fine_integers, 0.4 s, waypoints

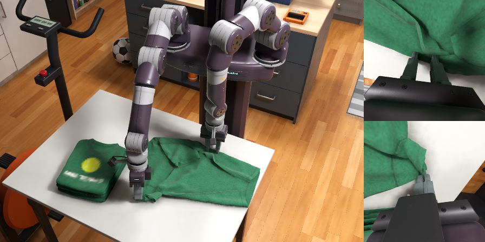R 621 -161 831, 23 2 -97, 92 31 23, 4. L 324 42 818, 0 0 -100, -2 -100 0, 30. Base. Camera 1371 232 1984, -69 -21 -69, -28 96 -1
62056,-16076,83115,17364,23891,2308,420,32435,4195,81849,31402,-389,-56,2980,0,0,0

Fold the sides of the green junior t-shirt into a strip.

63099,-15898,84295,17301,24102,2086,3885,32382,4240,81690,31446,-401,-128,2972,-11,-1,3
